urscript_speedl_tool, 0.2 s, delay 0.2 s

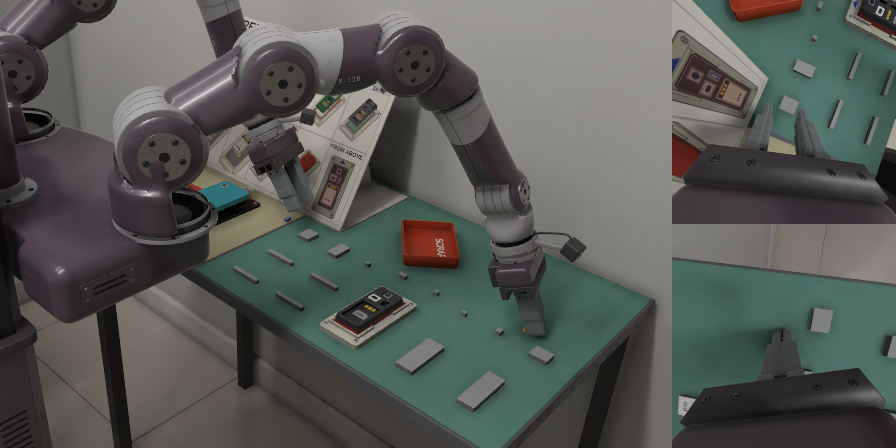R 337 698 949, 34 93 -15, -41 0 -91, 2. L -39 649 1240, 45 85 -25, -48 -1 -88, 33. Base. Camera 715, 2 49 87, 100 -4 0

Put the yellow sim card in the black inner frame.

speedl(in_tool([-0.067, 0.100, -0.024, 0.28, -0.04, -0.73]), a=5) # right
rq_move(238) # right
speedl(in_tool([-0.050, -0.017, 0.033, 0.03, -0.01, 0.00]), a=5) # left
rq_move(165) # left
set_base([0.000, 0.000, 0.00])
